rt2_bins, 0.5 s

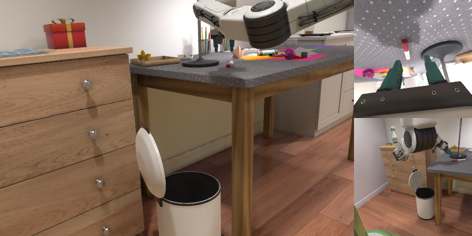R 811 327 835, 67 -19 -72, 27 96 0, 49. Camera -389 649 919, 95 -10 -28, -12 -99 -5

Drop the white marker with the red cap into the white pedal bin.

0 152 109 91 127 127 106 122
